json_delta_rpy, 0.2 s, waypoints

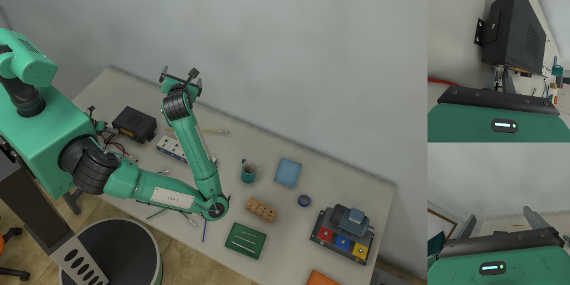R 495 -181 1518, 71 64 -31, 54 -77 -34, 110. L 419 303 848, 64 -38 -67, 20 -76 62, 17. Base. Camera -119 -868 2388, 45 39 -81, 68 -74 2

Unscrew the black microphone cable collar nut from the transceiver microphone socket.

{"right": {"position": {"x": 0.0, "y": -0.3, "z": -0.1}, "rotation": {"roll": 0.0, "pitch": -0.1, "yaw": 0.0}}, "left": {"position": {"x": 1.1, "y": 4.6, "z": 2.0}, "rotation": {"roll": -8.6, "pitch": -2.5, "yaw": 1.2}, "grip": 0.00}, "base": {"forward": 0.0, "left": 0.1, "turn_left": 0.0}}
